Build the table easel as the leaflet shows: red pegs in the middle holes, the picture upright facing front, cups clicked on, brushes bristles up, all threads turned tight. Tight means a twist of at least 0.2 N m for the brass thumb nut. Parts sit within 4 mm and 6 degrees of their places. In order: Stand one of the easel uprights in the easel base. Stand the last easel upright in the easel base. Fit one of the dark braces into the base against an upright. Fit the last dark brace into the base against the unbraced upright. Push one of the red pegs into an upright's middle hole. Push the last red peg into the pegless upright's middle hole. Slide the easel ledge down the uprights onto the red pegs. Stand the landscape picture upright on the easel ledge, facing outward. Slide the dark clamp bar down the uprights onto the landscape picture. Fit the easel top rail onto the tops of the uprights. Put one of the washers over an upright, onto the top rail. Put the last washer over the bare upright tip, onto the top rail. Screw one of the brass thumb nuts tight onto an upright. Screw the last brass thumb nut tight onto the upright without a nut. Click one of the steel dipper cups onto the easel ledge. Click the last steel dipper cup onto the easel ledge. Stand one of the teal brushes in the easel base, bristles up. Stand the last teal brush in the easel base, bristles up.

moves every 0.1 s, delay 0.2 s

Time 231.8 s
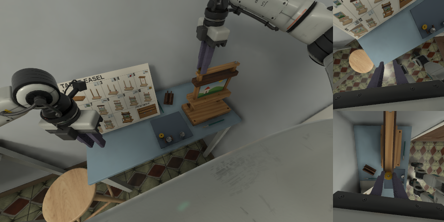C553 R543579364500600500525500403034e599528316 L443606293500600500600500500030e388547243 E477553

hold
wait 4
R500501500
hold
hold
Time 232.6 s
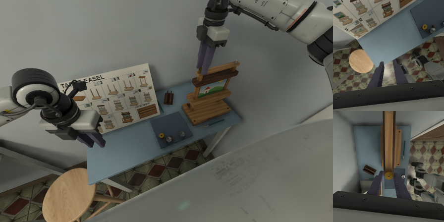C553 R543579364500600500525500403036e599528316 L443606293500600500600500500030e388547243 E477553

hold
R500489499500498500500
R499479499500496500500
R496481498500491500500
R494489496500485499500
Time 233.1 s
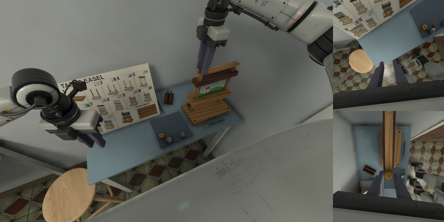C553 R543578364500600500526500403036e598527316 L443606293500600500600500500030e387547243 E477553

R490495494500481500500
R486499491500481500500
R482502489500481500500
R479505487500481500500
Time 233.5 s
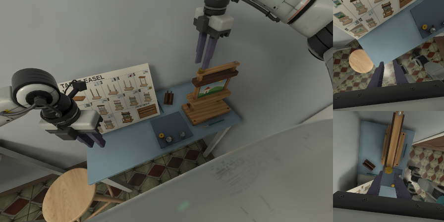C553 R540572362500600500545500411036e596525317 L443606293500600500600500500030e388547243 E477553

R477508486500482500500
R476510486500482500500
R476511485500481500500
R475513484500481500500
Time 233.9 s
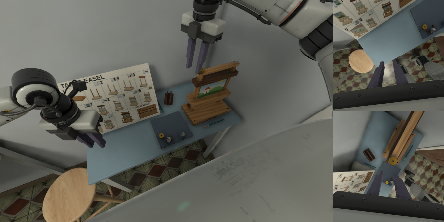C553 R531574357500600500569500428036e593526318 L443606293500600500600500500030e388547243 E477553

R475516483500482500500
R475517483499482501500
R476518483499481501500e487503504
R476520483500481500503e487505504
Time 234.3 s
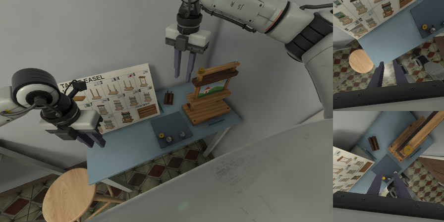C553 R520580350501600501587500450036e587528321 L443606293500600500600500500030e388547243 E477553

R476522482500482500500e486508504
R477523483500482500500e486510503
R479523484500481500500
R481523485500481501500
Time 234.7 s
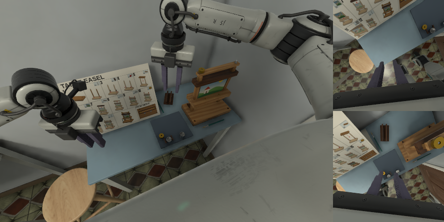C553 R509589342501600500597499478036e581531323 L443606293500600500600500500030e388547243 E477553

R484524486500482501500
R486524487500482500500
R488523487500481500500
R490523488500481500500
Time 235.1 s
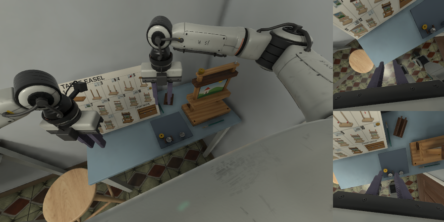C553 R501600335500600500600500507039e575537324 L443607293500600500600500500030e388547243 E477553

R491525489500482501500
R493527489500482501500
R496526490500481500500
R497523492500481500500
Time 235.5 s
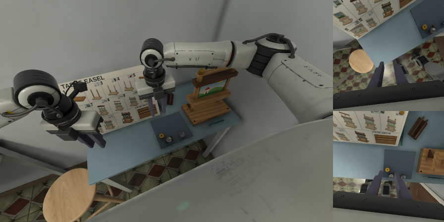C553 R496611330500600500594500535039e571542324 L443607293500600500600500500030e388547243 E477553

R499523494500482500500
R500522494500482500500
R502522495500481500500
R503521496500481501500
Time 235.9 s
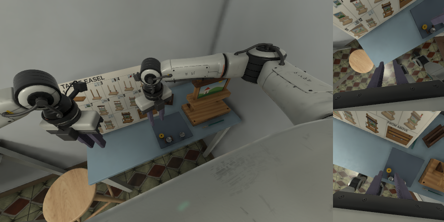C553 R495621326500600500582499558039e569547323 L443607293500600500600500500030e388547243 E477553

R504521497500482501500
R505520497500482500500
R505520498500482500500
R505520498500482500500
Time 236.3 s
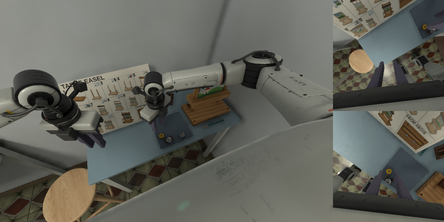C553 R496632324500600500559500581039e570551322 L443607293500600500600500500030e388547243 E477553

R505517499500481500500
R504515500500481500500
R503512500500484500500
R502510500500487500500
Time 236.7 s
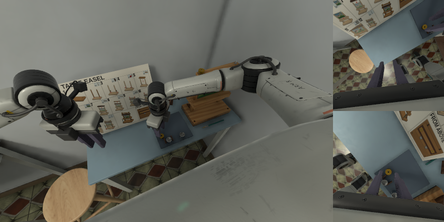C553 R498640323500600500533500594039e570553321 L443607293500600500600500500030e388547243 E477553

R500505500500492500500
hold
R500500500
hold
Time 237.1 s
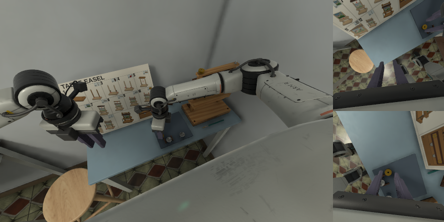C553 R499645323500600500513500599039e570555321 L443607293500600500600500500030e388547243 E477553

R500501500
R500506500500504501500
R500511500500508501500
R500516500500507500500
R499517499
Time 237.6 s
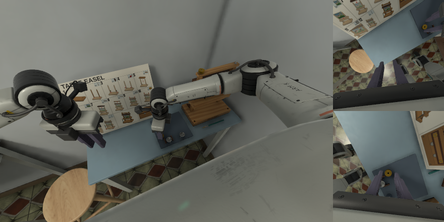C553 R499646323500600500517500598039e570555321 L443607293500600500600500500030e388547243 E477553

R500511500
hold
hold
R500500500500500500461
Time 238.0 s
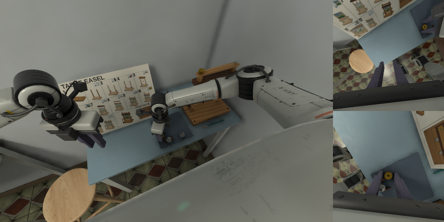C553 R499652323500600500521500598039e569559320 L443607293500600500600500500030e388547243 E477553

Re499497502
hold
hold
hold
hold
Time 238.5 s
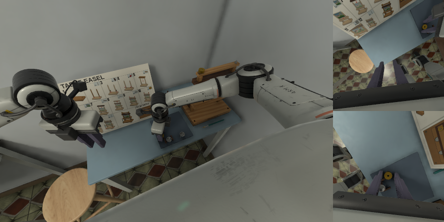C553 R499651323500600500521500598038e569557320 L443607293500600500600500500030e388547243 E477553

hold
hold
R500487500
R502474500501499499500
R509470500503493496500
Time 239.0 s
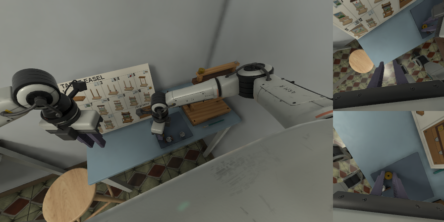C553 R499651323500600500521500598025e569557320 L443607293500600500600500500030e388547243 E477553

R517470500504487493500
R528467502503486492500
R537465503502487493500
R542465505501488493500
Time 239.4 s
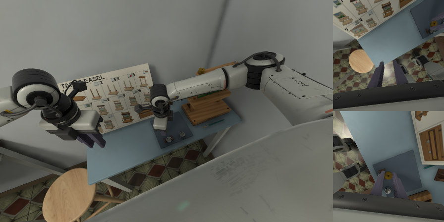C553 R503639323505600505511495599025e572550322 L443607293500600500600500500030e388547243 E477553

R544466507500489493500
R543467510499489494500
R543468513499490495500
R543468515498491496500
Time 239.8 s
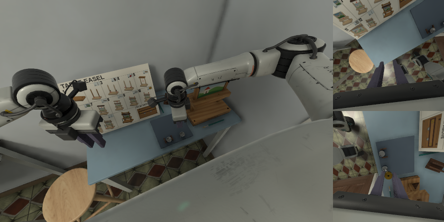C553 R523622326514599509489492599025e585540321 L443607293500600500600500500030e388547243 E477553

R542469517498492496500
R541469519498492497500e530483483 Le500501500
R539470522497492497500
R538471524497492498500
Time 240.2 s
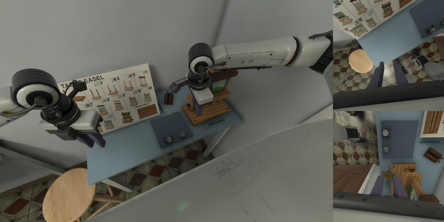C553 R539609332517598509477495597025e601533314 L443607293500600500600500500030e387547243 E477553

R538471526497491498500
R537471528497491498500
R535472530497492499500
R533473532498492500500
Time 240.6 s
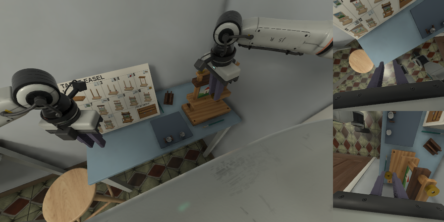C553 R559594344518598507462501593025e613528306 L443606293500600500600500500030e387547243 E477553

R532474534498491500500
R530475536497490501500
R528476537497490502500
R527477540498489502500
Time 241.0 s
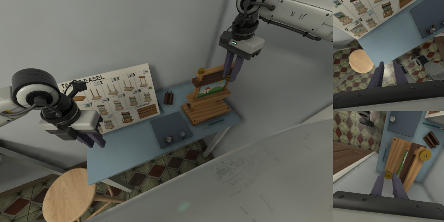C553 R574582358517599504450505587025e616526303 L443606293500600500600500500030e388547243 E477553

R526480541498488503500e483487513
R522484541498486505500e479488515
R518489538498484506500e475490516
R511499527499485506500e481493511
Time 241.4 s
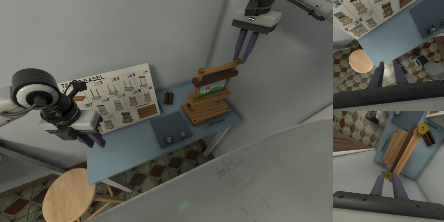C553 R586572375510600501436506576025e611522307 L443606293500600500600500500030e388547243 E477553

R505504516501488505500e490496507
R502504507501493503500
R500501502
hold
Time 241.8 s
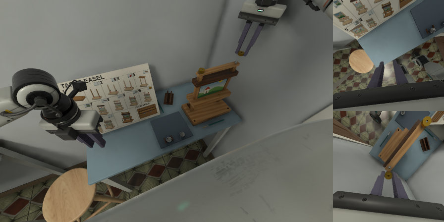C553 R590572385500600500421500562025e603519312 L443606293500600500600500500030e388547243 E477553

hold
R494504493
R489507487499499500500
R492507490
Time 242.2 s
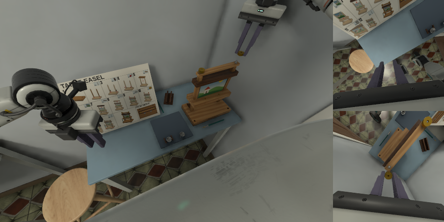C553 R590572385500600501421500561025e603519312 L443606293500600500600500500030e388547243 E477553

R497507496
R499507500
R500507501
hold
